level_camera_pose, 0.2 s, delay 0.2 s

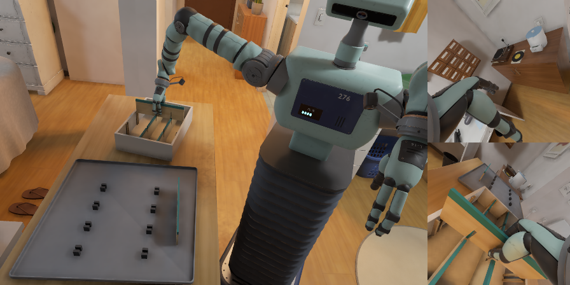R -168 646 1064, 2 100 2, -32 2 -95, 1, tips 13 29 105, 18 41 105, 4 44 104. L 296 306 292, 0 100 0, 46 0 89, 81, tips 13 10 103, 18 -89 104, 3 -90 105. Base. Camera 749, 7 59 80, 99 -12 0
R458661516502600502468502405001t500500500i500500500m500500500 L574577323500600500546500589081t500500500i500500500m500500500 B500500500

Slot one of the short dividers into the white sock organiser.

R458663516500600502467502406000t504515495i499493496m500497499
